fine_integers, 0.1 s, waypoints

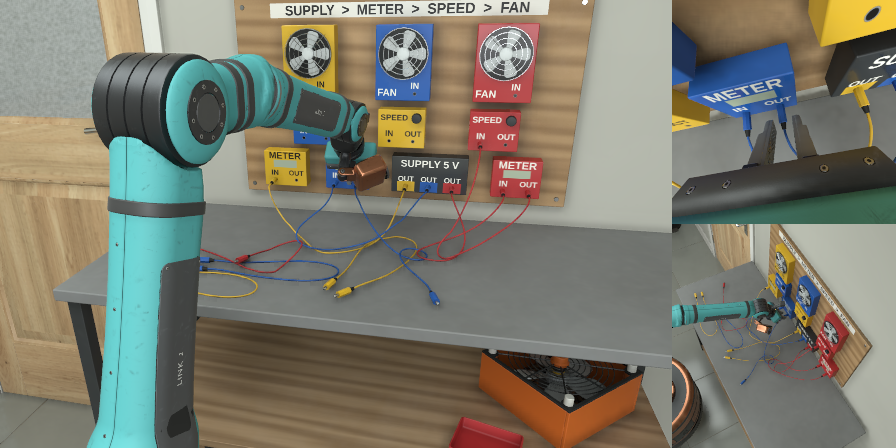R 866 198 114, 60 24 -77, 38 -93 0, 24. Camera -182 -471 499, 76 53 -37, 57 -82 -2
86642,19816,11401,-27838,-5421,-10116,2365

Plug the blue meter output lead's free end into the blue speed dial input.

79543,12511,13401,-29412,-6883,-5240,2365
